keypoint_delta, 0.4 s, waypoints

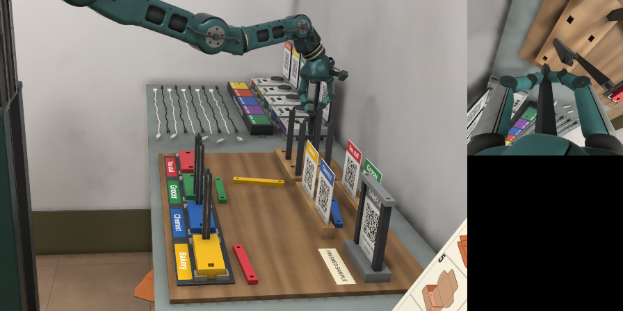R 249 477 1605, 0 100 0, -98 0 -19, 12, tips 0 -12 151, 13 7 151, -13 8 151. Base. Camera 633, 2 36 93, 100 -5 0

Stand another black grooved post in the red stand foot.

R500470500489500498512500503t500511493i482489488m519491488 B500500500
